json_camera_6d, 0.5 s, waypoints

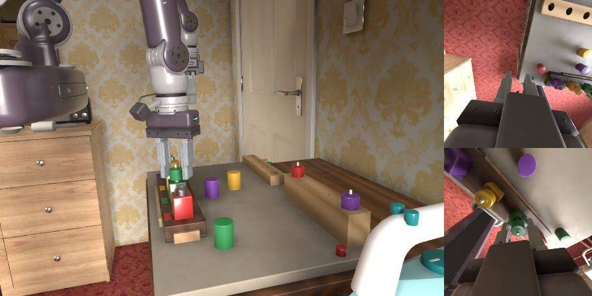R -92 48 637, 4 97 22, 95 3 -32, 38. L -98 -150 975, 5 97 23, 24 21 -95, 27. Base. Camera 291, -4 -97 -22
{"right": {"position": [-0.092, 0.048, 0.637], "rotation": [0.316, -0.223, 0.922, 0.948, 0.034, -0.316], "gripper": 0.038}, "left": {"position": [-0.098, -0.150, 0.975], "rotation": [0.970, -0.098, 0.224, 0.240, 0.208, -0.948], "gripper": 0.027}, "base": [0.000, 0.000, 0.000]}

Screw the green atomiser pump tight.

{"right": {"position": [-0.092, 0.048, 0.637], "rotation": [-0.767, -0.109, 0.632, 0.640, -0.193, 0.744], "gripper": 0.038}, "left": {"position": [-0.098, -0.150, 0.975], "rotation": [0.970, -0.098, 0.224, 0.240, 0.208, -0.948], "gripper": 0.027}, "base": [0.000, 0.000, 0.000]}
